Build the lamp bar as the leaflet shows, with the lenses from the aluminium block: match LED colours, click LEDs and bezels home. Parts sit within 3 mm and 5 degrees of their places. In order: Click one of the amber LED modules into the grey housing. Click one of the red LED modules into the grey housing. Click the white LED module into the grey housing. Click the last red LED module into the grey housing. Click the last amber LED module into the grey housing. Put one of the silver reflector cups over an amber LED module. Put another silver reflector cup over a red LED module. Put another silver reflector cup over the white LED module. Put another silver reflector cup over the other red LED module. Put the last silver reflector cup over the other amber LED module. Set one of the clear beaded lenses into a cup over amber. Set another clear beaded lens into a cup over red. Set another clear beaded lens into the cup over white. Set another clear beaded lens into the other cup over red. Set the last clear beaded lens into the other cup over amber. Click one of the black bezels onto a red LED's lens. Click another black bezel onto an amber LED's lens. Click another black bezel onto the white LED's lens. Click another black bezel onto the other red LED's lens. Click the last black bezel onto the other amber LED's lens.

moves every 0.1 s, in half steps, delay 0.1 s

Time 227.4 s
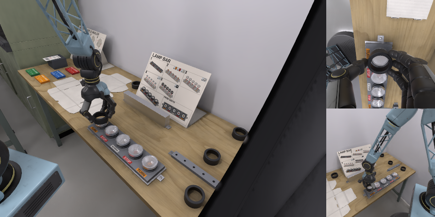C535 R428634428502600502568497574064t500455675i530528678m500542678r470530678e416466369

R501522501
R500524500
R499524499
R499522501
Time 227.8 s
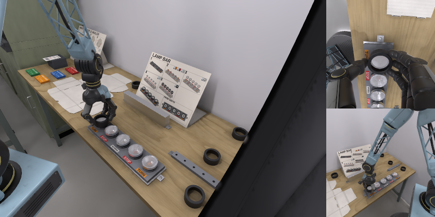C535 R428639428501600502568498574064t500455675i530528678m500542678r470530678e417469373

R500520500
R500520500
R500518500
R500520500
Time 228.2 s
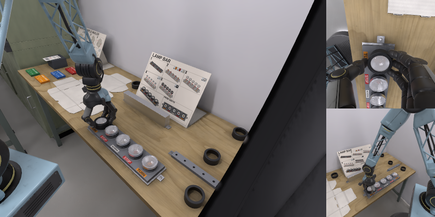C535 R428642429502600502568497574064t500455675i530528678m500541677r470530678e417470376

R501520499
hold
hold
R500506500
R500490500
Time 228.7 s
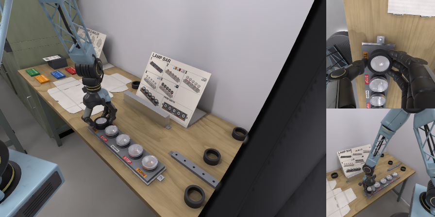C535 R428642429502600502568497574064t500455675i530528678m500541677r470529678e417470376

R500466500
R503442497
R515434484
R531444471
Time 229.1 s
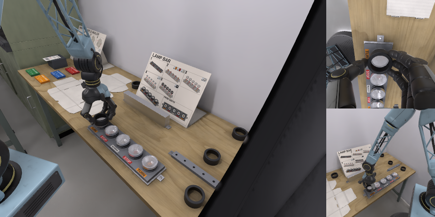C535 R429632428502600502567497574064t500455675i530528678m500542677r470530678e416465367

R550464454
R563482444
R560504444
R550520454
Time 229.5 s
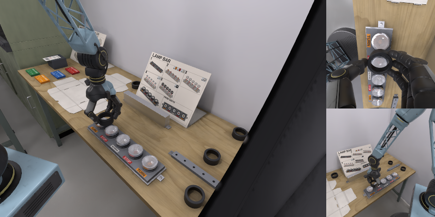C535 R440628417501600503568497574064t500455675i530528678m500542677r470530678e419461357

R529528473
R511526489
R501514499
R499504501
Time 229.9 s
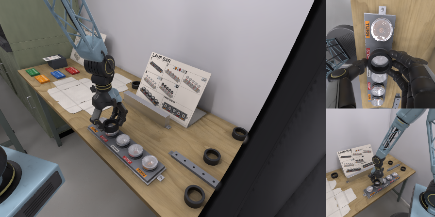C535 R444633414501600502568498574064t500455675i530528678m500542677r470530678e422463359

hold
hold
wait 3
R500504500
R500510500
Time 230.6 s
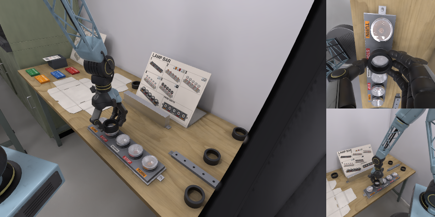C535 R444633414502600502568497574064t500455675i530528678m500542677r470530678e422463360

R500516500
R500520500
R500524500
R500524500
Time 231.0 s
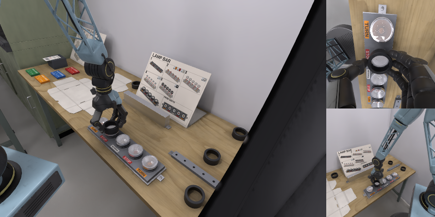C535 R444636414502600502568497574064t500455675i530528678m500542677r470530678e424465363

R500524500
R500522500
R500520500
R500520500
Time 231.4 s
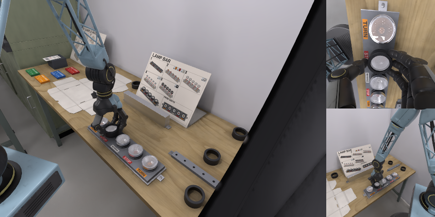C535 R444641414502600502568497574064t500455675i530528678m500542677r470530678e425468368

R500518500
R500520500
hold
hold
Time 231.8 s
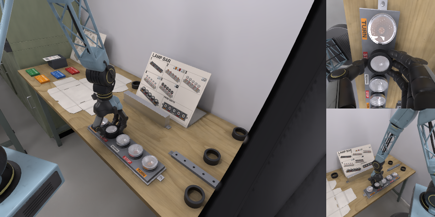C535 R444642414502600502568497574064t500454675i530528677m500541677r470529678e426468368

R500504500
R500486500e500492483
R500462500e491480463
R503438497e481468442
R517434483e482468435
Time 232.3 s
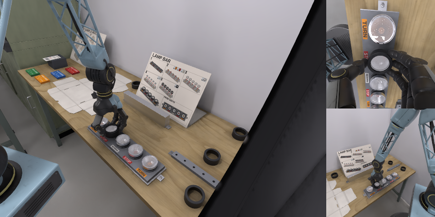C535 R444635414502600502568497574064t500455675i530528678m500542677r470529678e423464361

R535446467e492472436
R556464451e505482443
R567480440
R574490432
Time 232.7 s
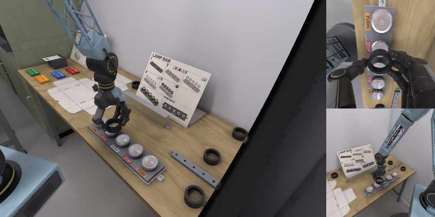C535 R452627407502600503567497574064t500455675i530528678m500542677r470529678e423460349

R578494428
R577498430
R570504434
R560516444
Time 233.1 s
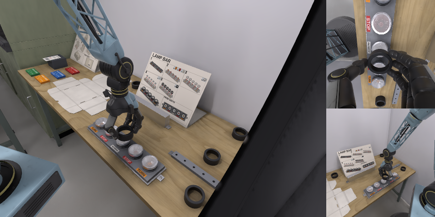C535 R467626392501600503567497574064t500455675i530528678m500542677r470529678e428459342

R549526455
R531530474
R511528491
R499516499
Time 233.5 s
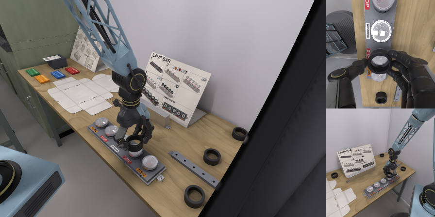C535 R476631384501600502568498574064t500455675i530528678m500542677r470529678e435462343

R497506500
hold
R500500500
hold
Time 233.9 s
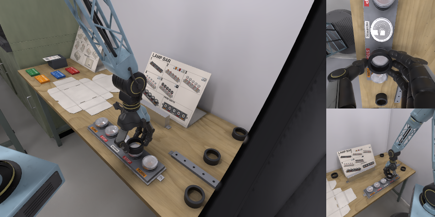C535 R475633384502600502568497574064t500455675i530528678m500542677r470529678e436462344

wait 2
R500504500
R500508500
R500514500
R500520500
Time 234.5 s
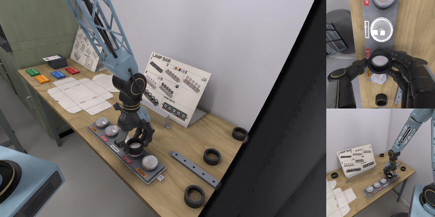C535 R475635384502600502568497574064t500455675i530528678m500542677r470529678e437463345

R500524500
R500526500
R499524501
R499522501
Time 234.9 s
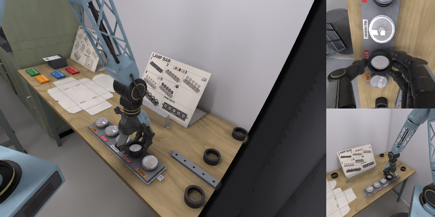C535 R475639385502600502568497574064t500455675i530528678m500542677r470529678e441465349

R500520500
R500520500
R500518500
R500522500
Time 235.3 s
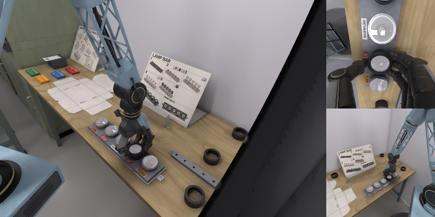C535 R475642384502600502568497574064t500454675i530528677m500541677r470529678e442467351

hold
hold
R499512501t500519497i500491498m500492499r500491498
R499506501t500506500i500497500m500497500r500497500
R499502501t500499500i500501500m500501500r500501500
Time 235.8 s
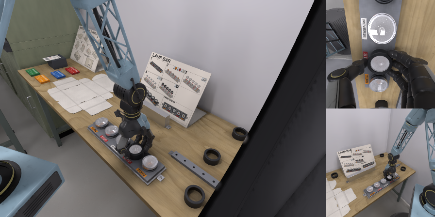C535 R476642384502600502568497574064t500454675i530528677m500541677r470529678e442467350

R499498501
R499496501i500501500m500501500r500501500
Rt500500499i500501500m500501500r500501500
Rt500498500i500503500m500503500r500503500
Rt500493500i500510500m500507500r500509500
